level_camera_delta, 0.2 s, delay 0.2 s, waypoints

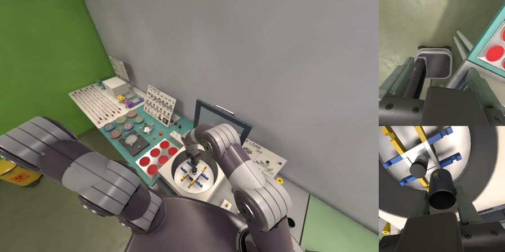R 32 717 398, 14 99 8, -55 1 84, 47. L -423 672 201, -1 100 0, 43 0 90, 94. Base. Camera 1739, 0 73 68, 100 0 0

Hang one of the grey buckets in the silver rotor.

R445529500500485501496 L501500499500500500500 B500500500
